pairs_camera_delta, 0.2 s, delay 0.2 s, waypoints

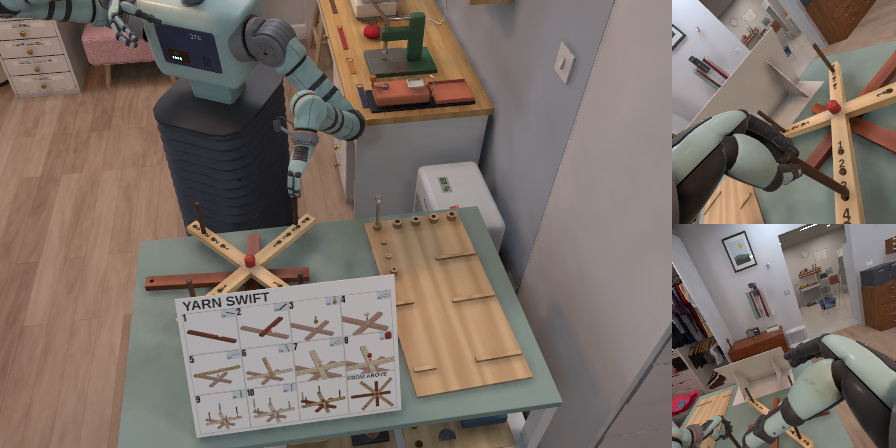R -432 -439 1391, 86 51 8, -33 65 -69, 81, tips 13 -10 103, 18 89 104, 3 90 105. L -97 -78 1488, -5 81 59, 11 -58 81, 3, tips 13 -31 104, 20 -49 105, 5 -44 106. Base. Camera 1185, -1 -70 -72

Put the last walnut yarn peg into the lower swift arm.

R: position x=+0 y=+0 z=+0 rotation rx=-0.3 ry=+0.0 rz=+0.0 | L: position x=+2 y=+1 z=+2 rotation rx=-1.2 ry=+1.5 rz=-1.0 grip=-3 thumb thumb_x=+2 thumb_y=-8 thumb_z=-3 index index_x=-2 index_y=+7 index_z=-2 middle middle_x=+0 middle_y=+0 middle_z=+0 | base forward=+0 left=-1 turn_left=+0.0
